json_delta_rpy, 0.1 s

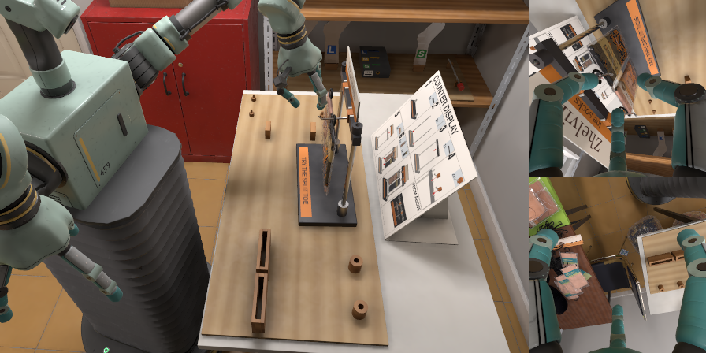R 285 -340 1219, 0 0 -100, 50 87 0, 142, tips 0 -82 147, 71 41 147, -71 41 147. L 491 248 1160, 27 10 -96, -89 -34 -29, 54, tips 0 35 147, 30 -18 147, -31 -18 147. Base. Camera 656 -520 1730, -24 64 -73, 94 33 -2

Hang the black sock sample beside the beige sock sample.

{"right": {"position": {"x": 0.1, "y": -0.5, "z": -0.2}}, "left": {"position": {"x": -19.1, "y": 4.3, "z": 7.5}, "rotation": {"roll": -1.0, "pitch": 2.0, "yaw": 3.2}}}
